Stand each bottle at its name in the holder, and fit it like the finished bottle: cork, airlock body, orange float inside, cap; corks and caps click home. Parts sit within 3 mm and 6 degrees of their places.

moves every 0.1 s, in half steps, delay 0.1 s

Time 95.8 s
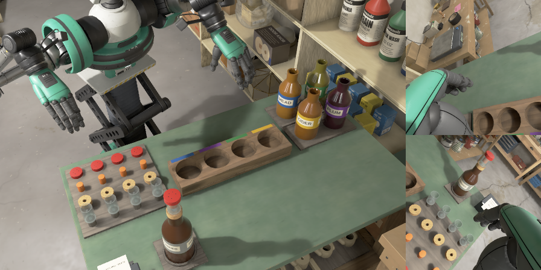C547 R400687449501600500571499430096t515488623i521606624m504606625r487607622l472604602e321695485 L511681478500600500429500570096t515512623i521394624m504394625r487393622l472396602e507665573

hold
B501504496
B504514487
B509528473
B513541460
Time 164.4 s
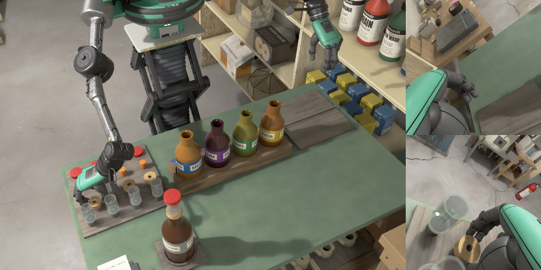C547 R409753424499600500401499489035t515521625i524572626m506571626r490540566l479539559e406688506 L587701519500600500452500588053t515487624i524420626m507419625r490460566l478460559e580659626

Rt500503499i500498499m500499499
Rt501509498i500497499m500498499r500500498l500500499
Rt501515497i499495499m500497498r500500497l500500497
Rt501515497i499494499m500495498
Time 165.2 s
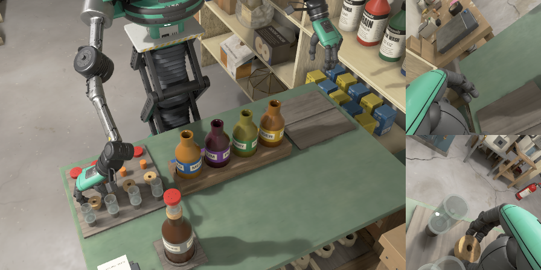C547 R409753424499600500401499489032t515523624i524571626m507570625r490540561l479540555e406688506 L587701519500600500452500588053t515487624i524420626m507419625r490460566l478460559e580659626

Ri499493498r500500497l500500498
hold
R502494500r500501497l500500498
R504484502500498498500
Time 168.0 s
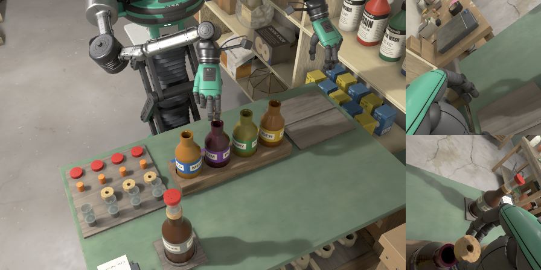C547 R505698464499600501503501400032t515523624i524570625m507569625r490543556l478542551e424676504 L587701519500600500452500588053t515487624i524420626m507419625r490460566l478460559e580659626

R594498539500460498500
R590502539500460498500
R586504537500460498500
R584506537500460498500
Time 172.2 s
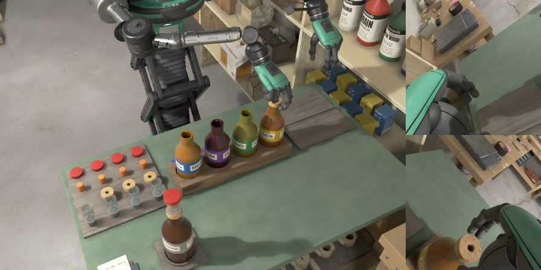C547 R547708484500600499569500427049t515515625i524578625m507578625r490541563l478540557e445668512 L587701519500600500452500588053t515487624i524420626m507419625r490460566l478460559e580658626

Rr500500502
hold
Rl501500501
Rr500499501
hold
Rl500499501
R498492500
R492482496500502500500
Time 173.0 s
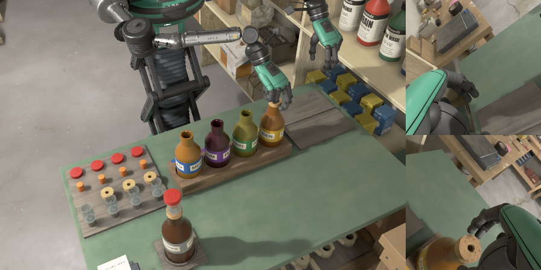C547 R547708484500600499569500427049t515515625i524578625m507578625r490540566l479539560e445668512 L587701519500600500452500588053t515487624i524420626m507419625r490460566l478460559e580658626

R477468487500508500500
R459460474500514500500
R432460460500520500500
R413466449500524500500
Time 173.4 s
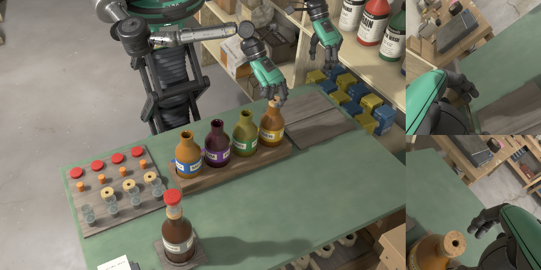C547 R539701480500600499563499422049t515515625i524578625m507578625r490540566l479539560e439666508 L587701519499600500452500588053t515487624i524420626m507419625r490460566l478460559e580658626

R397476444500526500500e422490464
R393482444500526502500
R391488446502526502500
R393492448502526500500
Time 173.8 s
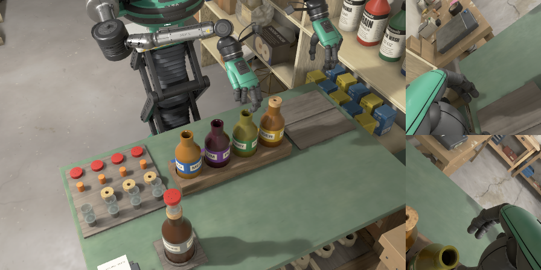C547 R518697469500600499548499412049t515515625i524578625m507578625r490540566l479539560e423665502 L587701519500600500452500588053t515487624i524420626m507419625r490460566l478460559e580658626

R390500450500526500500
R388508450500524502500e416502490
R388514452502524502500e416502496
R390520454502524502500e420504500
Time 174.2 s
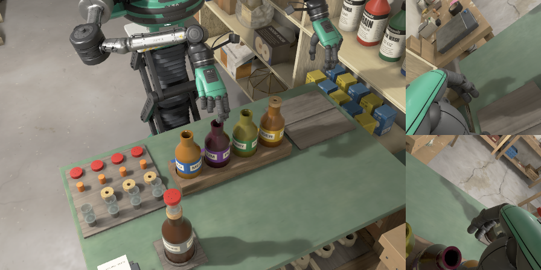C547 R496698459500600499532500405049t515515625i524578625m507578625r490540566l479539560e406666501 L587701519499600500452500588053t515487624i524420626m507419625r490460566l478460559e580659626

R392530458500524500500
R394540460500524500500
R398550465500524500500
R404558467500524502500
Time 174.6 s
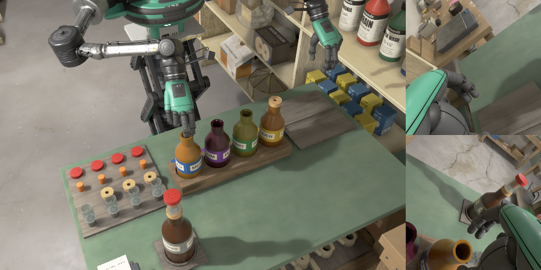C547 R475706452500600500515499401049t515515625i524578625m507578625r490540566l479539560e390669503 L587701519499600500452500588053t515487624i524420626m507419625r490460566l478460559e580659626

R409572473500524502500
R417580478500524500500e449520519
R427592484502524500500e459520518
R435598489502522500500
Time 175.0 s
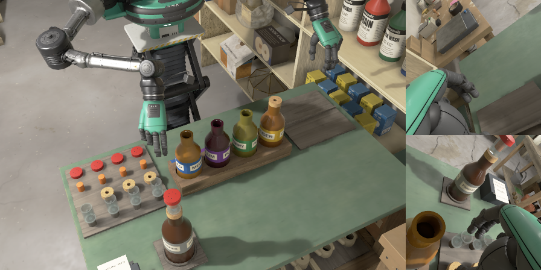C547 R458721447500600500499500400049t515515625i524578625m507578625r490540566l479539560e379674507 L587700519500600500452500588053t515487624i524420626m507419625r490460566l478460559e580659626

R448600493500520502500
R460592498498518500500
R474570501500514500500
R484546501500508500500
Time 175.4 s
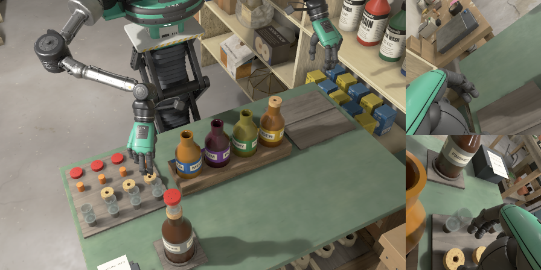C547 R449740446500600500486500401049t515515625i524578625m507578625r490540566l479539560e377680509 L587701519500600500452500588053t515487624i524420626m507419625r490460566l478460559e580659626

R494520502
R498506502
hold
hold
hold
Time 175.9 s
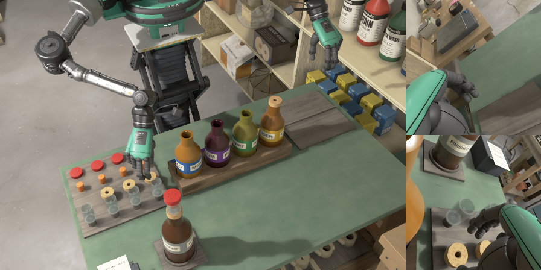C547 R449742446500600500485500401049t515515625i524578625m507578625r490540566l479539560e376680510 L587701519500600500452500588053t515487624i524420626m507419625r490460566l478460559e580659626

R498512502
R498524504
R496540506
R496544504t500501500e506510500
R498540502t500505500i500498500m500497500l500500499
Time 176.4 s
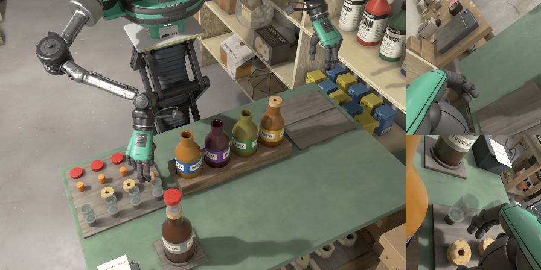C547 R448748447500600500485500401049t515515625i524578625m507578625r490540566l479539560e377683510 L587701519500600500452500588053t515487624i524420626m507419625r490460566l478460559e580659626

R500526502t500502500m500499500l501500500
R502514502t500505499i500497499m500497499
Rt500499500i500499500m499500500
hold
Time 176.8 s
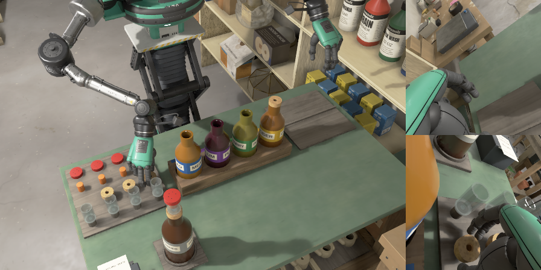C547 R448753447500600500485500401042t515519624i524576625m507576625r490540566l479539559e378684510 L587701519500600500452500588053t515487624i524420626m507419625r490460566l478460559e580659626

R498498500t500501500i500498500m500498500
Rt500505500i500495500m500495500
hold
Rt500505500i500496500m500495500
Rt500504500i500495500m500495500
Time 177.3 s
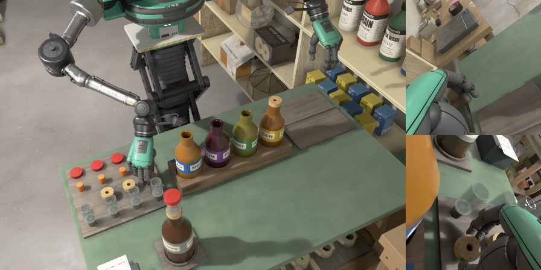C547 R448753447500600500485500401035t515522624i524572625m506572625r490540566l479539560e377683510 L587701519500600500452500588053t515487624i524420626m507419625r490460566l478460559e580659626

Rt500499500i499500500m500495500
Rt500501500m501500500
Rt500507498i499498499m500499499
Rt501513497i500495499m500497498r500500497l500500498
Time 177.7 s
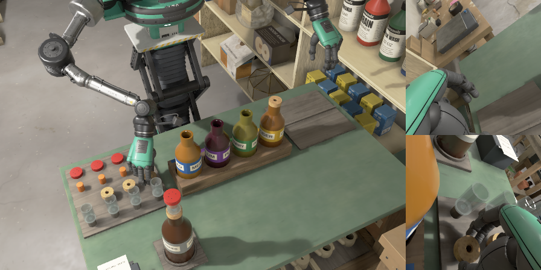C547 R448753447500600500485500401034t515521625i523571625m506569626r490540566l479539560e377683510 L587701519500600500452500588053t515487624i524420626m507419625r490460566l478460559e580659626

Rt501510498l500500497
Rr500500497
Rr500500497l501500497
Rr500500497
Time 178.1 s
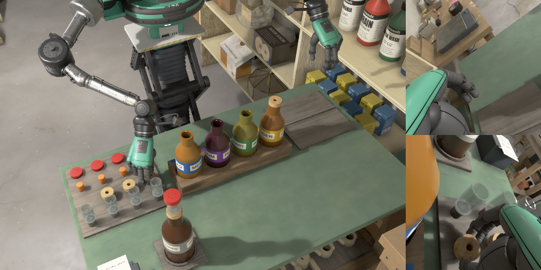C547 R448753447500600500485500401031t515524624i524571625m506569625r490540563l479539557e377683510 L587701519500600500452500588053t515487624i524420626m507419625r490460566l478460559e580659626

Ri499494499m500496499r500500497l501501498
Rt501509498r500500497l500500498
Rl500500498
R500494502t501510498r500501497l500500498
R502486504
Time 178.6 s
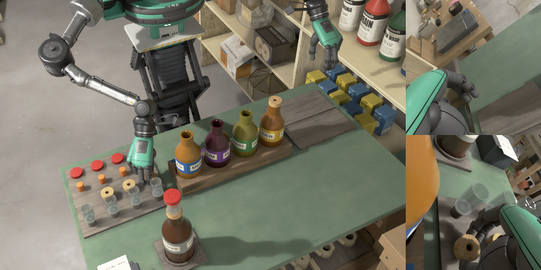C547 R448753447500600500485500401031t515524624i524571625m506569625r491539559l479539553e377683510 L587701519500600500452500588053t515487624i524420626m507419625r490460566l478460559e580659626

R503466514500496500500l500501499
R509442528500492500500t501511498r499501499l500501499
R516420543500486500500i499494499m500495499
R525408553500482500500i499493499r499501499l500501499
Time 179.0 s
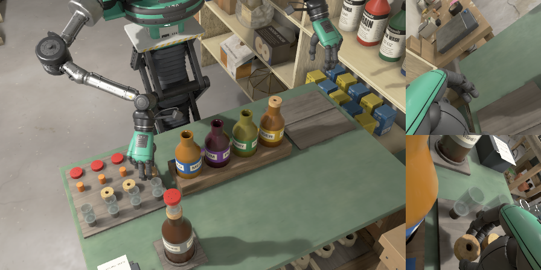C547 R449745451500600500488500401031t515524624i524571625m506569625r490541557l479540552e374680511 L587701519500600500452500588053t515487624i524420626m507419625r490460566l478460559e580659626

R535406560502480500500t501512498r500502499e488466497
R545408558502480500500l500501499
R557412555502478500500
R569416552502476500500
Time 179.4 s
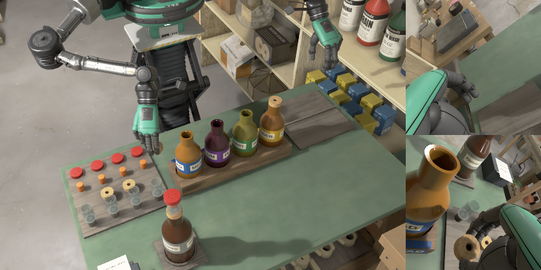C547 R456726462500600500502500400031t515524624i523571625m506569625r490542556l478541551e374675510 L587700519500600500452500588053t515487624i524420626m507419625r490460566l478460559e580658626

R580420544500474500500
R586426539500474500500 L500500500
R594434531500474500500e569482474
R601444525502476500500e579478474
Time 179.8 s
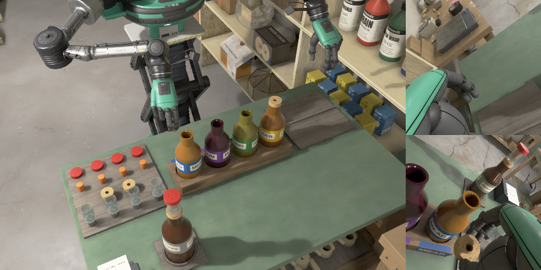C547 R472711471500600500519500402031t515524624i523571626m506569625r490543556l478542551e385672505 L587701519500600500452500588053t515487624i524420626m507419625r490460566l478460559e580658626

R607452520502474500500e587480479
R611460514500474500500e591484485
R614466506500472498500e595486491
R616474500500472498500e594486497
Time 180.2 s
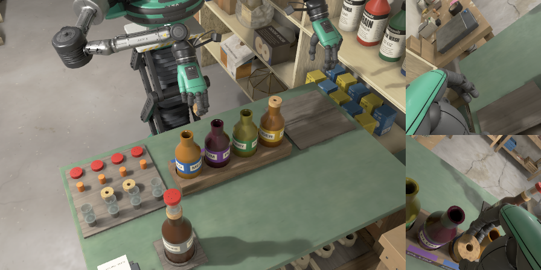C547 R494702474499600500537501407030t515524624i523571626m506569625r490543556l478542551e403668501 L587701519500600500452500588053t515487624i524420626m507419625r490460566l478460559e580658626

R612482494500472498500
R607490488498474498500
R587496485498478498500
R561500487498484498500
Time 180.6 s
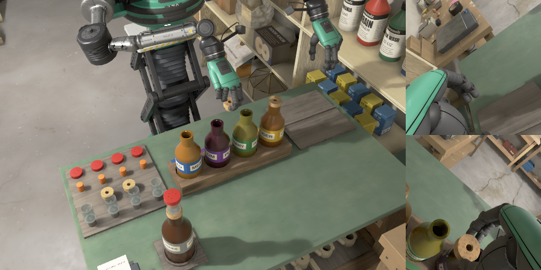C547 R514699473499600501552501414030t515524624i523571626m506569625r490543556l478542551e417666501 L587701519500600500452500588053t515487624i524420626m507419625r490460566l478460559e580659626

R532500492
hold
R500500498
hold
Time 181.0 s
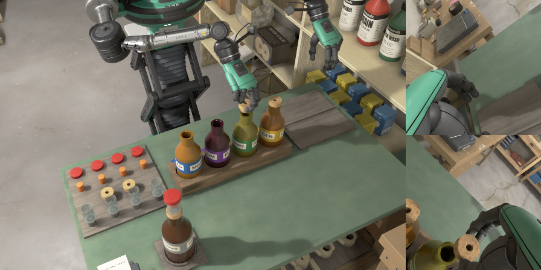C547 R522698471500600500558500418030t515524624i523571626m506569625r490543556l478542551e424666503 L587701519500600500452500588053t515487624i524420626m507419625r490460566l478460559e580659626

hold
R500502502500498500500
R502506504
R504510508500500498500
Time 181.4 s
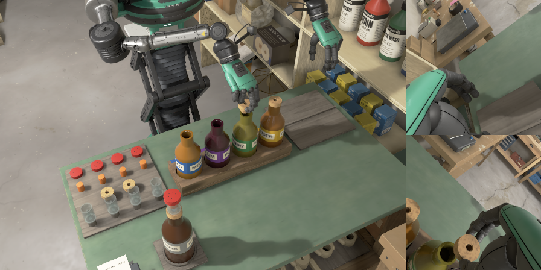C547 R522699471500600500558500419030t515524624i523571626m506569625r490543556l478542551e424666503 L587701519500600500452500588053t515487624i524420626m507419625r490460566l478460559e580659626

R503514510
R503518512500500498500
R503520510502500498500
R504522506
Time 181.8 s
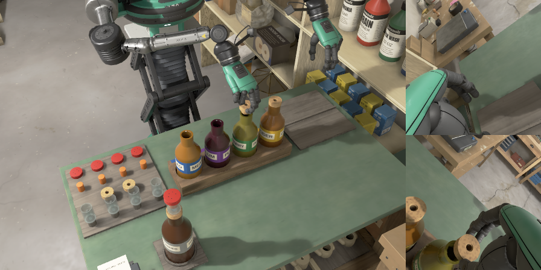C547 R523702473501600500558499419030t515524624i523571626m506569625r490543556l478542551e424668503 L587701519500600500452500588053t515487624i524420626m507419625r490460566l478460559e580659626

R502522504
R500522502
R500520500
R498516500
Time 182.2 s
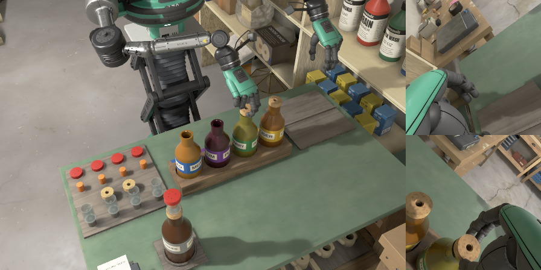C547 R524707474501600501558500419030t515524624i523571626m506569625r490543556l478542551e424671503 L587701519500600500452500588053t515487624i524420626m507419625r490460566l478460559e580659626

R500510500
R498506500
R500506500500500500500
hold
hold
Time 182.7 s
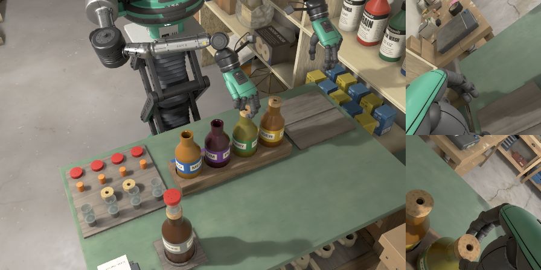C547 R524708474502600501558499419030t515524624i523571625m506569625r490543556l478542551e424671503 L587701519500600500452500588053t515487624i524420626m507419625r490460566l478460559e580659626

R498506500t501509498i499494499m500496499
Rt500503500i500498500m500499500
Rt500499500i500501500m500501500
Rt500499500i500501500
Rt500498500i500502500m500502500
Rt500498500i500502500m500503500
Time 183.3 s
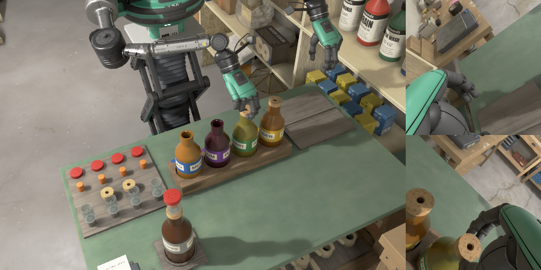C547 R523709474502600501558500419034t515522625i524573626m506570625r490543556l478542551e423672503 L587701519500600500452500588053t515487624i524420626m507419625r490460566l478460559e580659626

Rt500494500i500505500m500506500r500499502l500499501
Rt500493500i500506500m500508500r500497503
Rr500498506l500499504
Rr500499504l501499504
